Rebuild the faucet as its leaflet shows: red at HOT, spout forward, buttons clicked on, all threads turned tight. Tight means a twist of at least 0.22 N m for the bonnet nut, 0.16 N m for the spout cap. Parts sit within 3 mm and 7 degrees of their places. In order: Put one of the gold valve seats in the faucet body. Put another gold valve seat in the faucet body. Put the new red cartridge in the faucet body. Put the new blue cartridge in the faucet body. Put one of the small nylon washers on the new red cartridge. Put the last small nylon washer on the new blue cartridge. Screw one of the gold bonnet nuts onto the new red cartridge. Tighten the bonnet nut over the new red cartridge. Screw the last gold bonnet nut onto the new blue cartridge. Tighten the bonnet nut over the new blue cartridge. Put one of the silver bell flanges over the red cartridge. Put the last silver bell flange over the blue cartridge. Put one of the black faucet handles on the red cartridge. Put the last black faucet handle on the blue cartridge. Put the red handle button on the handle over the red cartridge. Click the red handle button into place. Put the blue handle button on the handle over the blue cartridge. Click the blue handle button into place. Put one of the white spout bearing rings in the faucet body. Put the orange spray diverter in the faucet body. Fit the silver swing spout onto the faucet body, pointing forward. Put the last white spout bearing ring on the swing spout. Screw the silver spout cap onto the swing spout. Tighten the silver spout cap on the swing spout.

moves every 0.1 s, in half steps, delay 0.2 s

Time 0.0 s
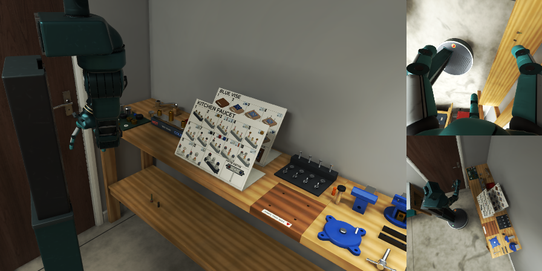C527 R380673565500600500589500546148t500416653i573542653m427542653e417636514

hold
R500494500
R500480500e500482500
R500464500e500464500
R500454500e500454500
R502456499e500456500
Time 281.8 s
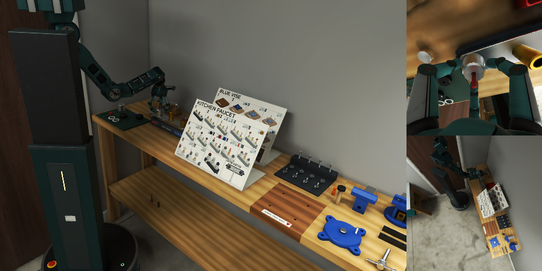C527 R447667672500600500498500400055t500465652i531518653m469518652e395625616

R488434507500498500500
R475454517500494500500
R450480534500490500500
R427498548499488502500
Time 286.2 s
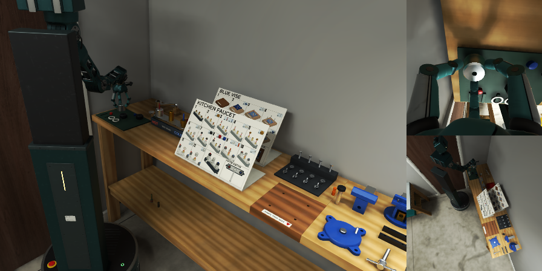C527 R379683717500600500537500407046t500468652i526515653m473516652e370623636

Rt500505498i492495496m507496497
R500502500t500510495i484491492m516491493
Rt500515493i478487489m523487489
Ri479488490m521488490
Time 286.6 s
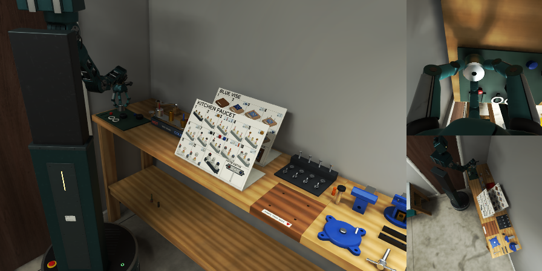C527 R379683717500600500537500407042t500471652i524514652m473515652e370623636

Ri480489491
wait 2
R504488498
R512476493499502502500
R531468477499506502500
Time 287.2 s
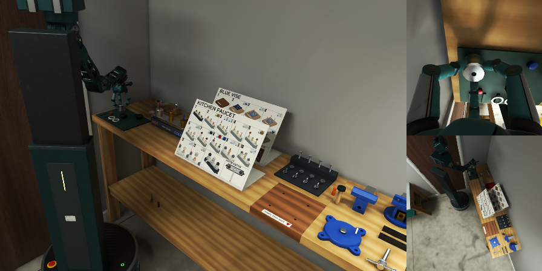C527 R379683717500600500537500407040t500472651i523513652m474515652e370623636

R551464461500510500500
R567460448498512499500
R576456442498514499500
R579454439500516500500
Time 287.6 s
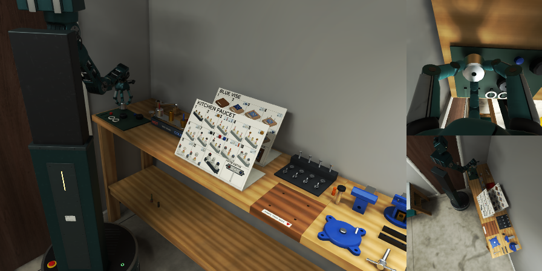C527 R386676711500600500532500405040t500472651i523513652m474515652e373626631

R578456441500518500500
R580456442498518499500
R580456442498518499500
R580454442498518499500
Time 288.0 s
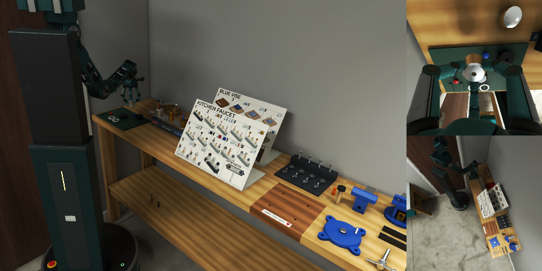C527 R403666698500600501521501402040t500472651i523513652m474515652e378628624

R578456441499518502500
R578454441499518502500
R579456439498518499500
R578456441498520499500
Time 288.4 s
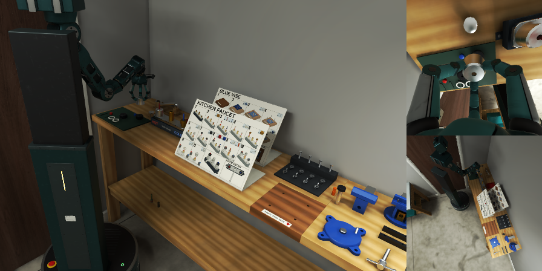C527 R420657686499600500508501400040t500472651i523513652m474515652e385627621

R577458443498520499500i480490491
R570470450498516499500i480490491
R560480455500512500500i480490491
R543490466500510500500i480490491
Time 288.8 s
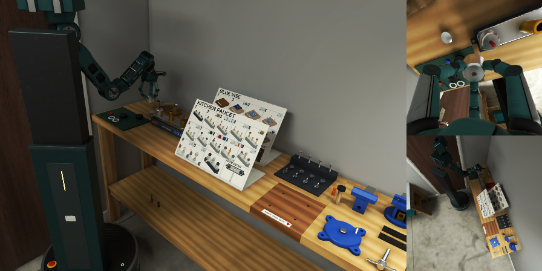C527 R437648673500600500493500400040t500472651i523513652m474515652e394624619

R536494473498508499500i480490491
R545494467498510499500i480490491
R560490455500514500500i480490492
R574490443500518500500i480490492
